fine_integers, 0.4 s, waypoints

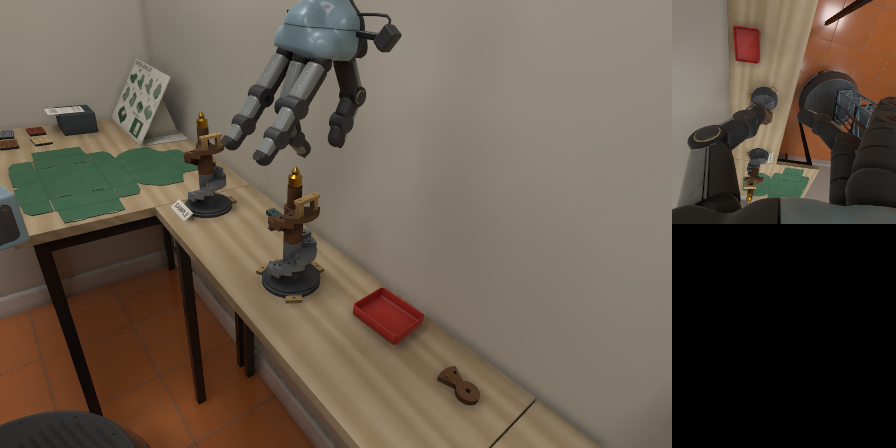R 433 -447 367, -1 0 -100, -99 15 1, 43, tips 0 -38 176, 30 122 160, 0 29 178, -30 122 160. Camera -22 -760 550, 74 44 -50, 55 -83 9
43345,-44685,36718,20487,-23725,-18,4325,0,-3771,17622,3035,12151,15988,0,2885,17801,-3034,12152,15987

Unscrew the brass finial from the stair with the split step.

50785,-36233,33588,25722,-18105,-86,3717,0,-3112,17565,3034,12578,15651,0,2838,17833,-3034,12579,15650
